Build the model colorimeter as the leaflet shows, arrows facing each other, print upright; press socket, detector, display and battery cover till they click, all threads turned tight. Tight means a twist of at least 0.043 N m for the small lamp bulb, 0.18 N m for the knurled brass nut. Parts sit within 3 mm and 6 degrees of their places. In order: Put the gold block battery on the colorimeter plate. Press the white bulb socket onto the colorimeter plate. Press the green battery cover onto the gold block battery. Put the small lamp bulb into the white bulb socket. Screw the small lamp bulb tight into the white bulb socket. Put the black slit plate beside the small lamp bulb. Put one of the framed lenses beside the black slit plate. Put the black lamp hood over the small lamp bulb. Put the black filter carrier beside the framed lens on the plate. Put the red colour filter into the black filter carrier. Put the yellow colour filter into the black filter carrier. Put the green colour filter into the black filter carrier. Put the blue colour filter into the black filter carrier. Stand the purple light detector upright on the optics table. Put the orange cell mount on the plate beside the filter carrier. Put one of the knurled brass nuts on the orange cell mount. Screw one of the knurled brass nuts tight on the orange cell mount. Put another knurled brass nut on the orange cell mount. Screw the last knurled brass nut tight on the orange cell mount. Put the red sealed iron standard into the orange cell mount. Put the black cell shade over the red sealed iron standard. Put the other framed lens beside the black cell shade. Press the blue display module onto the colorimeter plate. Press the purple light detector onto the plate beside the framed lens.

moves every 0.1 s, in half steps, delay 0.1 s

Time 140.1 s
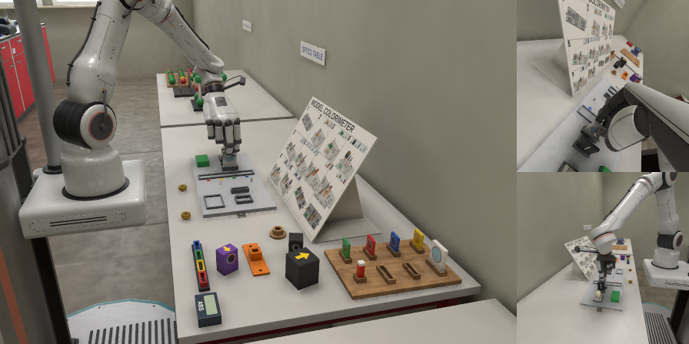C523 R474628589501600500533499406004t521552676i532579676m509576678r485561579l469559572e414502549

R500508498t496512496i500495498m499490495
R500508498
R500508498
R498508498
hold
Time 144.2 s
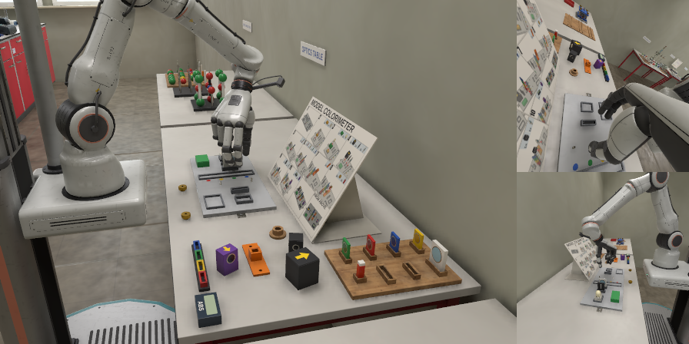C523 R487619551501600500456500410068t521522677i534611678m509611678r486557593l470555585e424500534

R533498390498562500500
R533500390498562500500
R535500392500562500500
R533500392500560500500
R533500394498560500500
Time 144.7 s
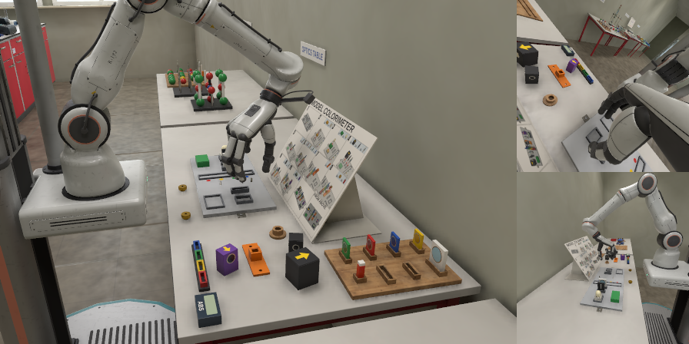C523 R497619522500600500414500450068t521522677i534611678m509611678r486557593l470555585e435503522

R533500392498560500500
R533500392498560500500
R531500392498560498500
R531502394500560498500
R531502394500560498500
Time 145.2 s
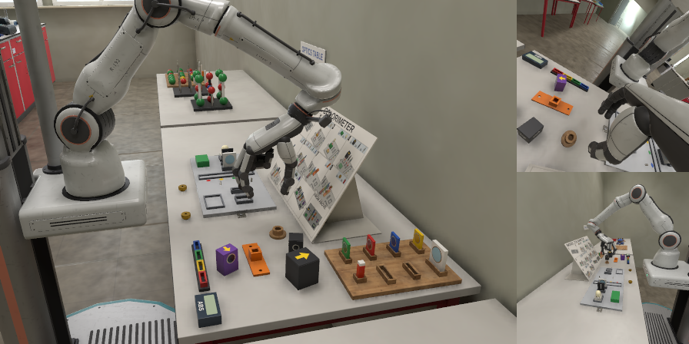C523 R505619496499600500400499500068t521522677i534611678m509611678r486557593l470555585e445509509

R533502394498560498500
R533502396498560498500
R531504394500560498500
R531504394500560498500
R531506396498558498500
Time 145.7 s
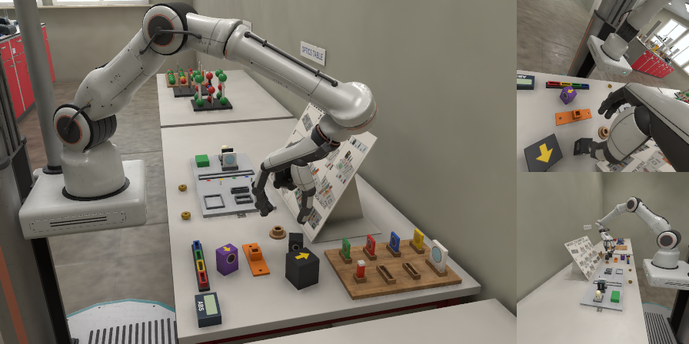C523 R515620464498600501420498560068t521522677i534611678m509611678r486557593l470555585e455524485

R531508402498556496500
R529510410498552496500
R520510432498540496500
R514510454496526496500
R508504480496512496500
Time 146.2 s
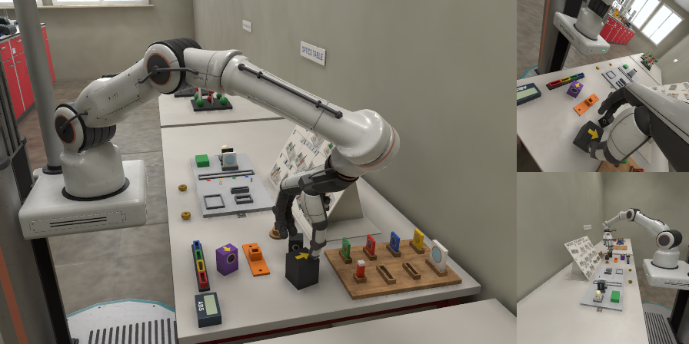C523 R521623444498600501451498587068t521522677i534611678m509611678r486557593l470555585e457537471

hold
R500498504
hold
hold
hold
R498496504
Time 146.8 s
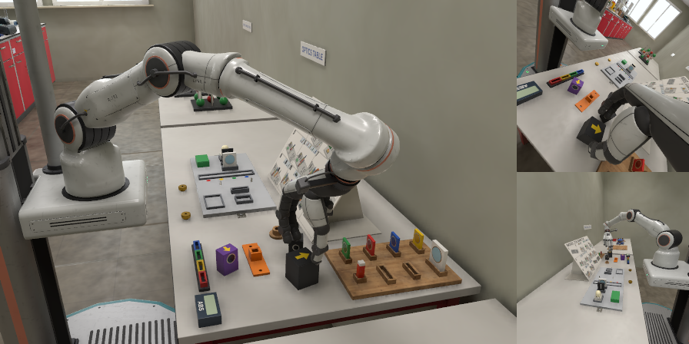C523 R522624442500600500453500588068t521522677i534611678m509611678r486557593l470555585e457538469

R498496506
R498496506
hold
hold
R498506504
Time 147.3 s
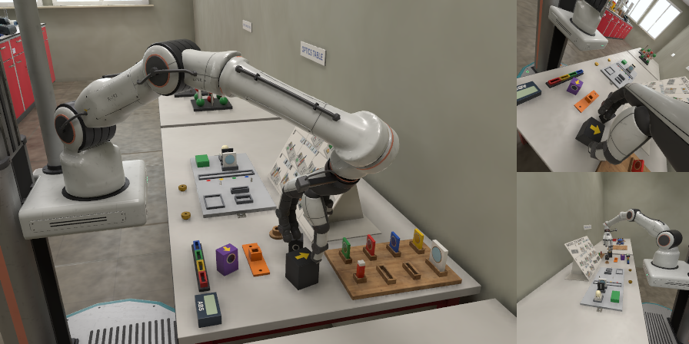C523 R522623442500600499453500588068t521522677i534611678m509611678r486557593l470555585e457538469

R496516506
R496526506
R496530506500502502500
R496528504
R498520502t500504500i500497500m500497500
